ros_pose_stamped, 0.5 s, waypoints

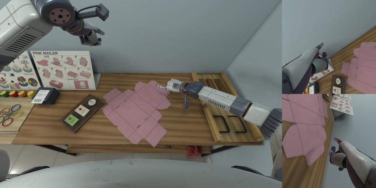R 626 -211 898, 62 -14 -77, 28 96 6, 0, tips 26 83 87, 27 143 97, 6 40 64, -10 38 58, -14 29 81. L 537 180 1245, 0 0 -100, -100 0 0, 0, tips 27 -83 87, 27 -146 94, 5 -40 64, -9 -38 59, -19 -31 62. Base. Head 0 54. Camera 123 0 1526, 58 0 -81, 0 -100 0
right_pose: {position: {x: 0.6258, y: -0.2108, z: 0.8978}, orientation: {x: 0.144, y: 0.930, z: -0.022, w: 0.337}}
right_gripper: {position: 0.0000}
right_thumb: {thumb_x: 0.0265, thumb_y: 0.0833, thumb_z: 0.0873}
right_index: {index_x: 0.0270, index_y: 0.1433, index_z: 0.0971}
right_middle: {middle_x: 0.0055, middle_y: 0.0404, middle_z: 0.0639}
right_ring: {ring_x: -0.0102, ring_y: 0.0383, ring_z: 0.0577}
right_little: {little_x: -0.0141, little_y: 0.0294, little_z: 0.0807}
left_pose: {position: {x: 0.5371, y: 0.1802, z: 1.2452}, orientation: {x: 0.707, y: -0.707, z: 0.000, w: 0.000}}
left_gripper: {position: 0.0000}
left_thumb: {thumb_x: 0.0266, thumb_y: -0.0833, thumb_z: 0.0874}
left_index: {index_x: 0.0269, index_y: -0.1463, index_z: 0.0937}
left_middle: {middle_x: 0.0050, middle_y: -0.0400, middle_z: 0.0643}
left_ring: {ring_x: -0.0095, ring_y: -0.0380, ring_z: 0.0588}
left_little: {little_x: -0.0189, little_y: -0.0309, little_z: 0.0623}
base: {forward: 0.0000, left: 0.0000, turn_left: 0.000}
head: {pan: -0.001, tilt: 0.951}

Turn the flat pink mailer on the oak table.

right_pose: {position: {x: 0.5880, y: -0.2510, z: 0.8696}, orientation: {x: 0.379, y: 0.918, z: -0.074, w: 0.085}}
right_thumb: {thumb_x: 0.0273, thumb_y: 0.0832, thumb_z: 0.0874}
right_index: {index_x: 0.0271, index_y: 0.1432, index_z: 0.0973}
right_middle: {middle_x: 0.0056, middle_y: 0.0402, middle_z: 0.0646}
right_ring: {ring_x: -0.0103, ring_y: 0.0380, ring_z: 0.0587}
right_little: {little_x: -0.0128, little_y: 0.0292, little_z: 0.0740}
left_pose: {position: {x: 0.5371, y: 0.1802, z: 1.2448}, orientation: {x: 0.707, y: -0.707, z: 0.000, w: 0.000}}
left_thumb: {thumb_x: 0.0265, thumb_y: -0.0832, thumb_z: 0.0874}
left_index: {index_x: 0.0269, index_y: -0.1465, index_z: 0.0937}
left_middle: {middle_x: 0.0050, middle_y: -0.0401, middle_z: 0.0643}
left_ring: {ring_x: -0.0094, ring_y: -0.0371, ring_z: 0.0597}
left_little: {little_x: -0.0195, little_y: -0.0348, little_z: 0.0571}
head: {pan: -0.004, tilt: 0.950}
